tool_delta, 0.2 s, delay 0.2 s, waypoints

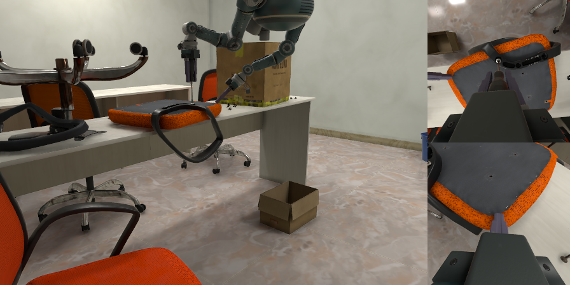R 16 243 1809, -71 71 -1, -2 0 100, 0. L -108 113 1617, 0 100 0, -72 0 -70, 30. Camera 1075, 0 25 97, 100 1 0

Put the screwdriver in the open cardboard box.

R508501492500498501530 L498498480501501501470
